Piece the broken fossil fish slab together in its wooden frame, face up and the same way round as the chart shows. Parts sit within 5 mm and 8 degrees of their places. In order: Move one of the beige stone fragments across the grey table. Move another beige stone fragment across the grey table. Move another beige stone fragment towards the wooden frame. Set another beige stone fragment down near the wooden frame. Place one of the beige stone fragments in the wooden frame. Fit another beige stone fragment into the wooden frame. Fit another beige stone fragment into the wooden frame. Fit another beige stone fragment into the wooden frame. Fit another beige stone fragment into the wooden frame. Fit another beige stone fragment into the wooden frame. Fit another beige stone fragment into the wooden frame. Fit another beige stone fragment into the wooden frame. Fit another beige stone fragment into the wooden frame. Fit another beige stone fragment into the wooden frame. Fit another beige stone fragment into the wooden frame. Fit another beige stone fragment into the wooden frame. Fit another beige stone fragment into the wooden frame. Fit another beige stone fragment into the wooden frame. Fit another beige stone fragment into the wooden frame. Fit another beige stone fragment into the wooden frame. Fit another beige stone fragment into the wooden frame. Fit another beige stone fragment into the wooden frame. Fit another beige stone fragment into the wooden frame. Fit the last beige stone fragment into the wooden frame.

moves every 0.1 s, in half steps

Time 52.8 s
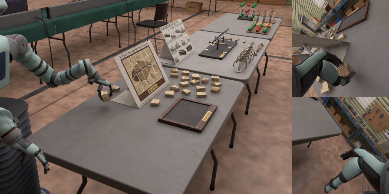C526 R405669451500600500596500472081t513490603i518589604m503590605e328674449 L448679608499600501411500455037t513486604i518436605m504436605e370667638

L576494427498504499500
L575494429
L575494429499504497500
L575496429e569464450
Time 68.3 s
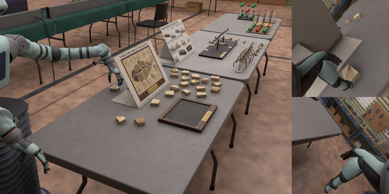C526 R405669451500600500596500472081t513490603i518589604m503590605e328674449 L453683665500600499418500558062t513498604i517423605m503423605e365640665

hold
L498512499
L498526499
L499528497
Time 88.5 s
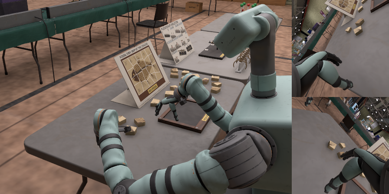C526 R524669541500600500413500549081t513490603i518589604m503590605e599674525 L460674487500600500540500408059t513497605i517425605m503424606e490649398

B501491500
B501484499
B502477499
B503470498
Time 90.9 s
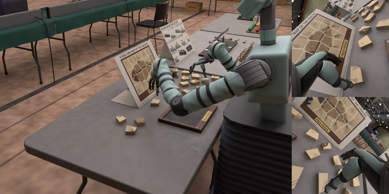C526 R579669671500600500416500553081t513490603i518589604m503590605e654674654 L512674620499600500535500406059t513497605i517425605m503424606e539649531

B503460498
B503466498
B502473498
B501480499
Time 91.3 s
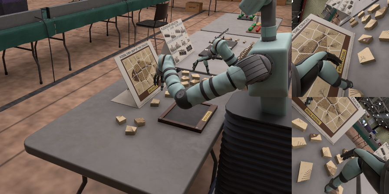C526 R587669689500600500416500554081t513490603i518589604m503590605e661674668 L520674638499600500534500406059t513497605i517425605m503424606e545649546

B501487500
B501494500
hold
hold
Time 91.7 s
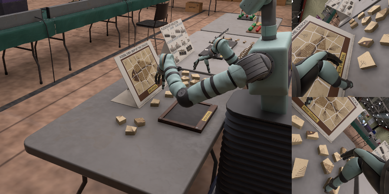C526 R588669692500600500416500554081t513490603i518589604m503590605e662674671 L521674641500600500534500406059t513497605i517425605m503424606e546649550

hold
hold
hold
hold
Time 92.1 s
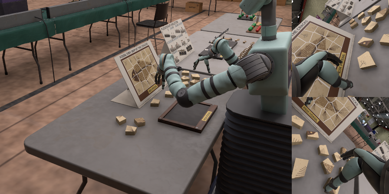C526 R588669691500600500416500554081t513490603i518589604m503590605e662674671 L521674641500600500534500406059t513497605i517425605m503424606e546649550

hold
L533514515500520500500t500503500i500496500m500497500
L564530533500540500500
L570534539500544500500
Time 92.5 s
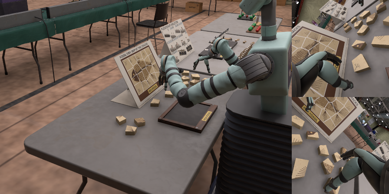C526 R588669691500600500416500554081t513490603i518589604m503590605e662674671 L528678644500600500520500402064t513499605i517422605m503422606e548651552

L562532532501542498500
L538518518501526498500
hold
hold
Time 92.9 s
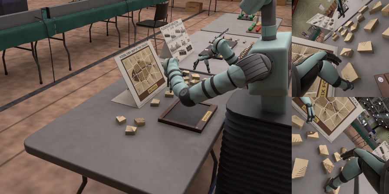C526 R588669692500600500416500554081t513490603i518589604m503590605e662674671 L537683649500600500500500400066t513500605i517421605m503422606e550652556

L499496497502500501500
hold
hold
L502512496
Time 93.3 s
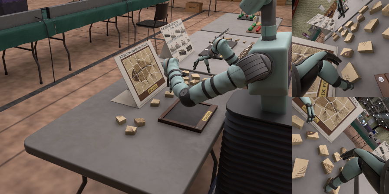C526 R588669691500600500416500554081t513490603i518589604m503590605e662674671 L536683649500600500500500400066t513500605i517421605m503422606e550652556

L504526497498502499500
L503528499
L501522498t500497500i500502500m500502500
L502514496t500492500i500508500m500508500
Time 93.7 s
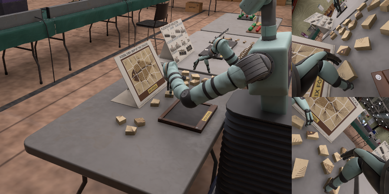C526 R588669691500600500416500554081t513490603i518589604m503590605e662674671 L536689649500600499499499400065t513499605i517422605m503422606e552653556

L501504498t500488500i500512500m500512500
L501500498t500489500i500511500m500512500
Lt500497500i500501500m500501500
Lt500493499i500503499m500499499
Lt501486498i500508499m500502498
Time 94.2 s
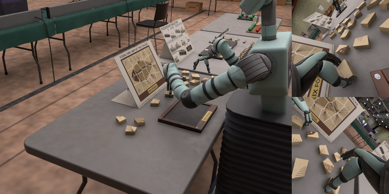C526 R588669691500600500416500554081t513490603i518589604m503590605e662674671 L537690649500600499499499400047t513490604i517430605m503430605e552654556

Lt501483498i500510499m500504499
Lt501482497i500514499m500507499
L501494498m500508499
L501486498
L502476496
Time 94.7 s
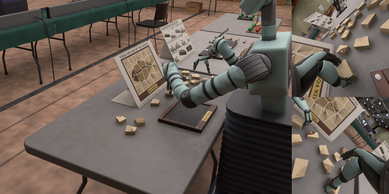C526 R588669691500600500416500554081t513490603i518589604m503590605e662674671 L536689649500600499499499400045t513489604i518431605m503432605e552654556

L502464483500502500500
L500456466500504500500
L496454439500508500500
L492456415500510500500
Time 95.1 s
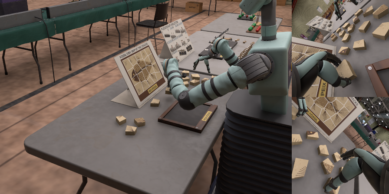C526 R588669692500600500416500554081t513490603i518589604m503590605e662674671 L536680640500600500495500400045t513490604i518431605m503432605e548652549

L492466399501512498500
L493478393499514497500
L491488392498514499500e495504410
L493494393498512499500e504504410
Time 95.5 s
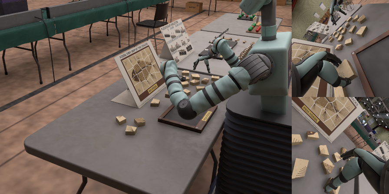C526 R588669691500600500416500554081t513490603i518589604m503590605e662674671 L534677617500600500486500401044t513489604i518432605m503433605e545653529

L493498393498512499500
L492498394498514499500t502481497m500505499
L493500393499514497500
L492502394499512497500
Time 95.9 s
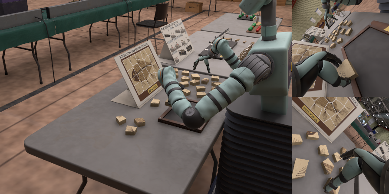C526 R588669691500600500416500554081t513490603i518589604m503590605e662674671 L532677594500600500476500403044t513489604i518432605m503433605e548651508

L493506404498512499500e527490426
L495508419498512499500
L497508444498510499500
L500504470500506500500
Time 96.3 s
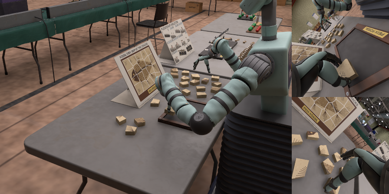C526 R588669691500600500416500554081t513490603i518589604m503590605e662674671 L531679579500600500469500405044t513489604i518432605m503433605e554649495

L499500488
L499498497498502499500
hold
L503496499
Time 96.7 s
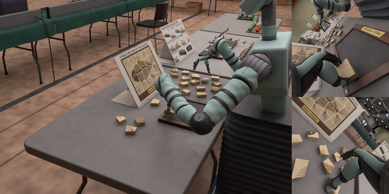C526 R588669691500600500416500554081t513490603i518589604m503590605e662674671 L531680578501600500468500405044t513489604i518432605m503433605e554649494

hold
L496496503497500492500
L491496504495500484500
L494498503498500487500
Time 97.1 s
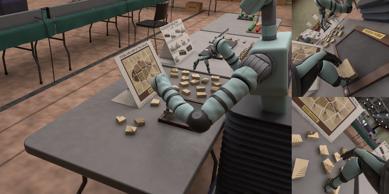C526 R588669691500600500416500554081t513490603i518589604m503590605e662674671 L530680578508600497468500405044t513489604i518432605m503433605e552648496

L499502502
L503508499
L503514499
L503512499
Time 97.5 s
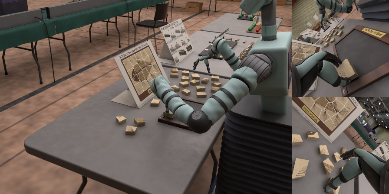C526 R588669691500600500416500554081t513490603i518589604m503590605e662674671 L530683579509600498468501405044t513489604i518432605m503433605e552649496

L504508500
L504504500
L504502500
L504504500
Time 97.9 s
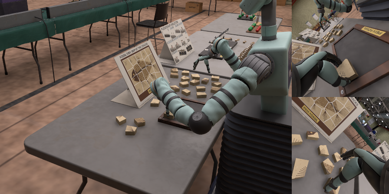C526 R588669691500600500416500554081t513490603i518589604m503590605e662674671 L530684579509600498468501405044t513489604i518432605m503433605e553650496

L502510501
L498510499
L497506496t502486499i499509499m501504500
Lt501495500i500503500m500501500
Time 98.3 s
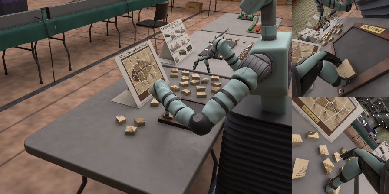C526 R588669691500600500416500554081t513490603i518589604m503590605e662674671 L530687578509600498468501405044t513489605i518431605m504433605e554651497

Lt500501500i500499500m500499500
Lt500501500i500499500
L500498500t500502500i500498500m500498500
Lt500502500i500498500m500498500
Lt500506500i500495500m500494500
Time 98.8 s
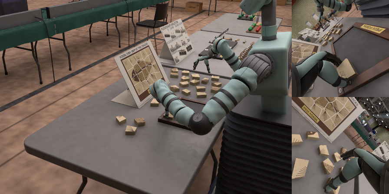C526 R588669691500600500416500554081t513490603i518589604m503590605e662674671 L530687578509600498468501405050t513492605i518428605m503430605e554651497

Lt500506500m500494500
hold
hold
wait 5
L504498502
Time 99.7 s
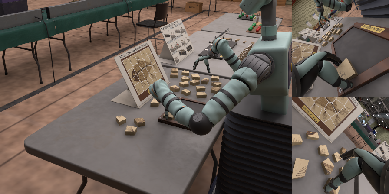C526 R588669691500600500416500554081t513490603i518589604m503590605e662674671 L530687579509600498468501405060t513497605i518425605m503425605e554651497

hold
hold
hold
L501488498
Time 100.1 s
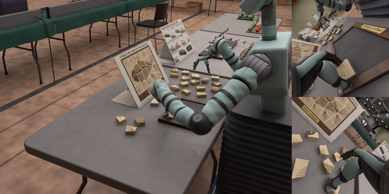C526 R588669691500600500416500554081t513490603i518589604m503590605e662674671 L530687579509600498468501405060t513497605i518425605m503425605e554651497

L502478501500498500500
L499468511499486502500
L493462521498474504500t500498500i500501500m500501500
L490462533498462504500t500496500i500502500m500502500e490498515
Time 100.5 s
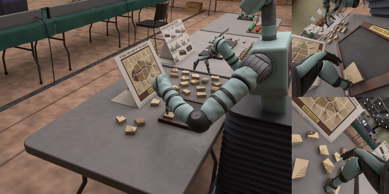C526 R588669691500600500416500554081t513490603i518589604m503590605e662674671 L529680582508600498481499402059t513496605i518425605m503425605e552649497

L486466545498452504500t500499500i500501500m500501500
L483478550499448506500t500495500i500503500m500502500
L484490553501448507500t500501500i500500499m501500500
L484494553501448507500i500499500m501500500
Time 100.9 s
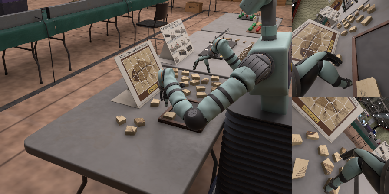C526 R588669691500600500416500554081t513490603i518589604m503590605e662674671 L524677593505600499521498402054t513494605i518427605m504426605e549650503

L482496552501448507500i500499500m500499500e495520549
L484498553501448507500e497524557
L484498553501448507500e496522563
L482498552500448504500e498518569
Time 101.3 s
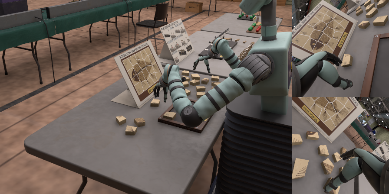C526 R588669691500600500416500554081t513490603i518589604m503590605e662674671 L520677605501600500557499418057t513495605i518426605m503426605e548654515

L482500552501448503500
L484506553501448503500
L485512551499448502500
L487518543499448502500
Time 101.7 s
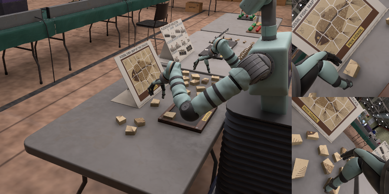C526 R588669691500600500416500554081t513490603i518589604m503590605e662674671 L516679617501600500585499447057t513495605i518426605m503426605e549657532

L490522533499450502500
L494518520499462502500
L499512506499474502500
L500504500
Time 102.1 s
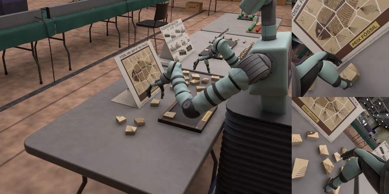C526 R588669691500600500416500554081t513490603i518589604m503590605e662674671 L515683621500600500595500470057t513495605i518426605m503426605e552659543

hold
hold
hold
L501498498500498500500
L501506498
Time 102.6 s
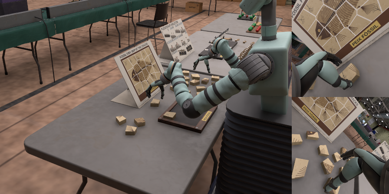C526 R588669691500600500416500554081t513490603i518589604m503590605e662674671 L514683621500600500596500471057t513495605i518426605m503426605e553659543

L503518499
L504526497
L501526498
L501518498t500495500i500506500m500506500
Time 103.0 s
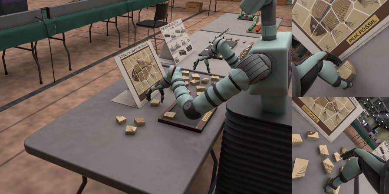C526 R588669691500600500416500554081t513490603i518589604m503590605e662674671 L514689621500600500596500471057t513495605i518426605m503426605e554661542

L501508498t500489500i500511500m500511500
L501502498t500489500i500512500m500512500
Lt500490500i500505500m500505500
Lt500501500i500501500m500505500
Lt500496499i500504499m500502499
Lt500489498i500509499m500504499
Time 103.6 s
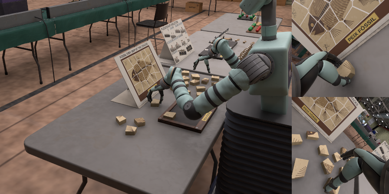C526 R588669691500600500416500554081t513490603i518589604m503590605e662674671 L515690621500600500596500471039t513488605i518436605m503436606e554661542

Lt501482496i500511498m500505498
hold
L501492498t501481496i499512497m500507498
L501482498
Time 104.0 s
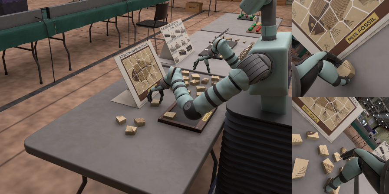C526 R588669691500600500416500554081t513490603i518589604m503590605e662674671 L514690621500600500596500471036t513486604i518437605m503437605e554661542

L506468492500502500500
L515460481500504500500i500512498e495498488
L528456463500506500500e500506470
L543454439500510500500e511516454
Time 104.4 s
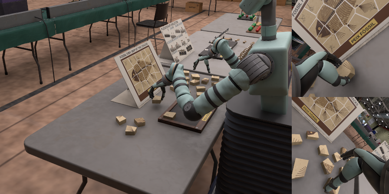C526 R588669691500600500416500554081t513490603i518589604m503590605e662674671 L518682617500600500595500468036t513486604i518437605m503437605e554661539

L554462422500512500500e521524439
L559478416500512500500e526526428
L558494418498510499500e530522425
L554506427498510499500e529514427
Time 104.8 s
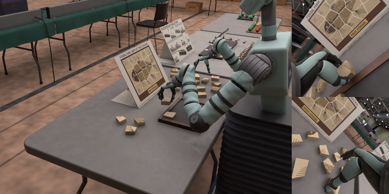C526 R588669691500600500416500554081t513490603i518589604m503590605e662674671 L530677599499600501592501460036t513486604i518438605m503437605e560667523

L540508444498510499500
L525508465498508499500
L511504483
L505500496499502497500
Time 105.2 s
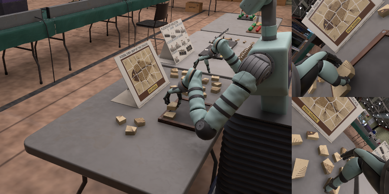C526 R588669691500600500416500554081t513490603i518589604m503590605e662674671 L536679591499600501589501455036t513486604i518438605m503437605e563668513

hold
hold
hold
L502500496502500501500
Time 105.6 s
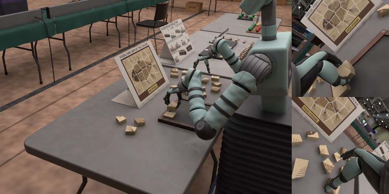C526 R588669691500600500416500554081t513490603i518589604m503590605e662674671 L536680591500600500589500454036t513486604i518438605m503437605e563668513

L501504498
L501510498502500501500
L503514499
L503512499
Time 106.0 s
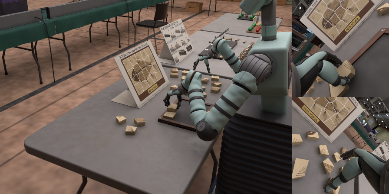C526 R588669691500600500416500554081t513490603i518589604m503590605e662674671 L536682591500600502589501454036t513486604i518438605m503437605e564668511

L502508496
L503504495
L505502496
L502506496
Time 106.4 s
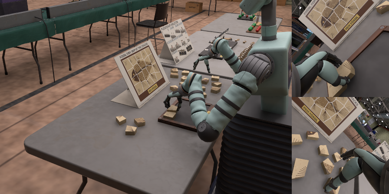C526 R588669691500600500416500554081t513490603i518589604m503590605e662674671 L536684590500600502589501454036t513486604i518438605m503437605e565668510

L501510498
L500508500
L498506499t501486498i499509498m500505499
L498502499t500495500i500503500m500502500
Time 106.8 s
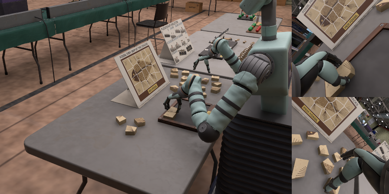C526 R588669691500600500416500554081t513490603i518589604m503590605e662674671 L536687591500600502589501454036t513486604i518437605m503437605e566668509

Lt500501500i500499500m500499500
Lt500501500i500498500
Lt500501500i500498500m500498500
Lt500502500i500498500m500497500
Lt500505500i500494500m500494500
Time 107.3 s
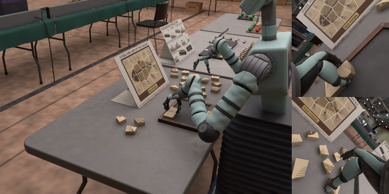C526 R588669691500600500416500554081t513490603i518589604m503590605e662674671 L536687591500600502589501454042t513489605i518435606m503434605e565668509

Lt500505500i500494500
Lt500503500
hold
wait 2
Re511490517
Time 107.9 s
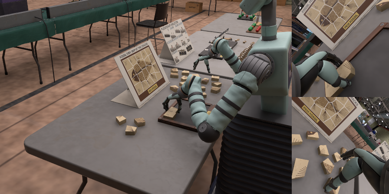C526 R588669691500600500416500554081t513490603i518589604m503590605e662674671 L536687591500600502589501454051t513493605i518429606m503430605e565668509

Re530470547
Re540454566
Re541444569
Re537438567
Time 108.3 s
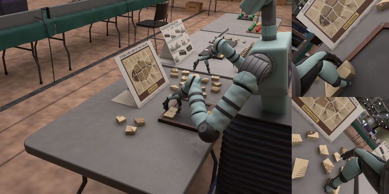C526 R588669691500600500416500554081t513490603i518589604m503590605e670665683 L536687591500600502589501454051t513493605i518429606m503430605e565668509

Re533432562
Re528432555
Re515454532
hold
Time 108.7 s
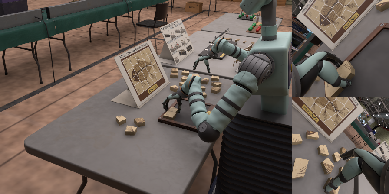C526 R588669691500600501416500554081t513490603i518589604m503590605e676652694 L536687591500600502589501454051t513493605i518429606m503430605e565668509

hold
R499498497 L501496498
R490500493500504500500t500506501i500494501m500494500 L501486498
R478502486500510500500t500508501i500491501 L499474497
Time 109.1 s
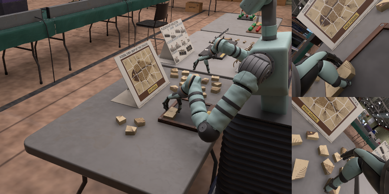C526 R588669691500600500416500555081t513490603i518589604m503590605e674653694 L536687591500600502589501454051t513493605i518429606m503430605e565668509

R458504476500518500500t500511503i500493502 L489464487500504500500
R439506466500524500500t500502500i500499500 L475454474500508500500
R428506460500528500500t500503500i500498500m500495500 L455450456500512500500
R423506458502528501500t500511501i500492501 L442452443500514500500
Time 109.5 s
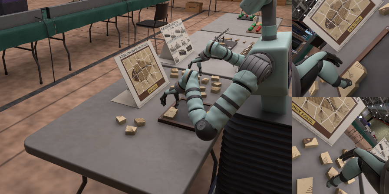C526 R577672686500600500426501567072t513498605i518581606m503584605e657657692 L532678587500600501587501450051t513493605i518429606m503430605e561663505

R423506458502526501500t500499499i500501499m500498500 L438460436500516500500
R423508458502526501500t500502500i500499500m500498500 L437468436499516502500
R424516456500526500500t500513500i500492500m500494500 L435480435499514502500
R426522460499528502500t500500499i500499500m500499500 L435490435500514500500
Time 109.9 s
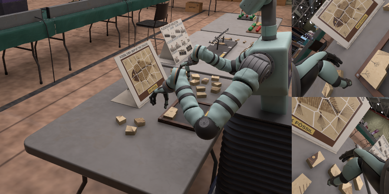C526 R559674677501600500441500581065t513502605i518579606m503580605e634661680 L517671573500600501580501440051t513493605i518429606m503430605e559653491

R437528465501528503500t500510500i500494500m500496500 L435494435500516500500
R451532472502526501500t500491499i500506499m500503500 L437494436499516502500e506484476
R473526483499520502500m500502500 L439494439499514502500e501488485
R491516495499512502500t500491499 L446494447499514502500e496488491
